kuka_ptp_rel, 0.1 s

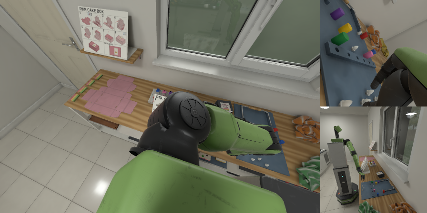R joints -65 18 57 -51 142, -438 -386 829, -52 12 -85, -67 -67 31, 14, tips 15 26 124, 15 67 125, 6 43 74, -10 40 66. Torso joints 860. Base. Head -72 56. Camera 72 -68 1603, 17 -53 -83, -95 -31 0

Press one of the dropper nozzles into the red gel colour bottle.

PTP_REL {A1 -0.08, A2 -0.05, A3 -1.35, A4 3.96, A5 0.22}
GRIP(14.3)
